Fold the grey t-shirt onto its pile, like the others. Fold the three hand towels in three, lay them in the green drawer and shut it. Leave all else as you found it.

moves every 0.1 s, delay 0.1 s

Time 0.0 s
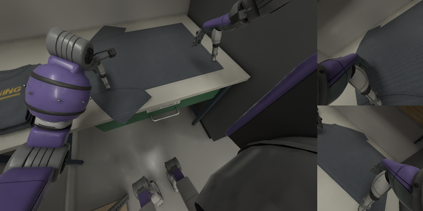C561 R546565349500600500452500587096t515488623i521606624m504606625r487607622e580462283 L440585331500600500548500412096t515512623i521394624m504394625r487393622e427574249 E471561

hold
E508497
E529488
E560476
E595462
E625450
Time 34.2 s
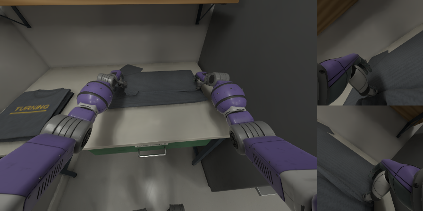C549 R564612395496594534490466593050t515514625i521579625m504579625r487580622e571578282 L437609398496590543509543410049t514485625i521421625m504421625r488420622e437569281 E494549

R499493505 L500494502502500500500
R500489501 L500489497498500500500
R500481500 L500482492496500500500
R500475500 L501478487495500500500
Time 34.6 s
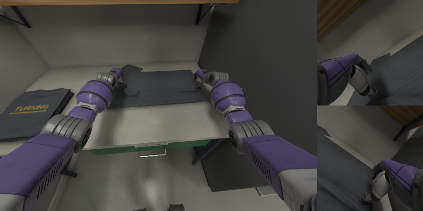C549 R564608397496592538491461592050t515514625i521579625m504579625r487580622e571577283 L437606399495589545509545411049t514485625i521421625m504421625r488420622e437569281 E494549

R500470500 L502473483495500499500e483506490
R500470500 L502473481495500499500
R500479500 L501482486
hold
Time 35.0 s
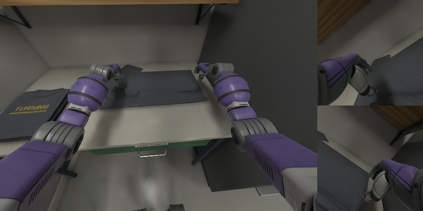C549 R564597398497592539491461592050t515514625i521579625m504579625r487580622e572575284 L437595392496592539509539409049t514485625i521421625m504421625r488420622e431572278 E494549

hold
hold
hold
L500499500
hold
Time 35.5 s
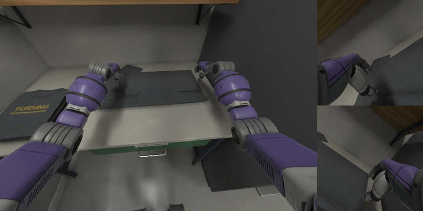C549 R564596397497592538491461592050t515514625i521579625m504579625r487580622e572575284 L437595391496592539509539408049t514485625i521421625m504421625r488420622e430572277 E494549

L501499500
hold
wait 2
B503500500
B512501500
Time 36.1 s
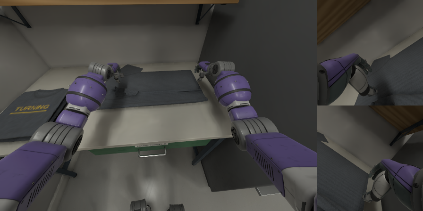C549 R564596397497592538491461592050t515514625i521579625m504579625r487580622e572575284 L438595391496592539509539408049t514485625i521421625m504421625r488420622e430572277 E494549

B524501500
B538501500
B549500500
B558501500
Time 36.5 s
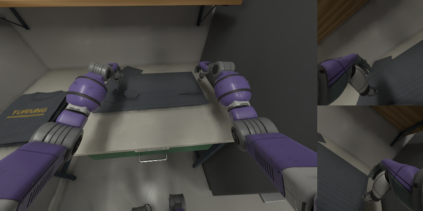C549 R564596398497592539491461592050t515514625i521579625m504579625r487580622e572575285 L438594391496592539509539408049t514485625i521421625m504421625r488420622e430572278 E494549

L500501502 B564501500
B566501500
R500499500 B568501500
B564501500
